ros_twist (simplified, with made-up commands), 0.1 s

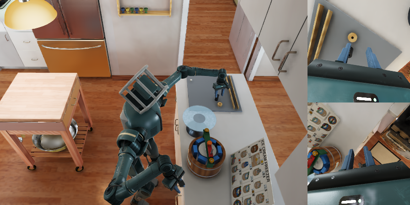R 389 -380 349, 42 0 -91, -31 -94 -15, 28. L 464 570 137, 9 -9 -99, -81 -59 -3, 44. Base. Camera 442 -892 1507, -24 64 -73, 94 35 0

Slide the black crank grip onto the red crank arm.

right_twist: {linear: {x: 0.000, y: 0.000, z: 0.000}, angular: {x: 0.00, y: 0.00, z: 0.00}}
right_gripper: {position: 0.028}
left_twist: {linear: {x: -0.027, y: 0.168, z: -0.085}, angular: {x: -0.11, y: 0.04, z: 0.70}}
left_gripper: {position: 0.044}
cmd_vel: {linear: {x: 0.000, y: 0.000}, angular: {z: 0.00}}
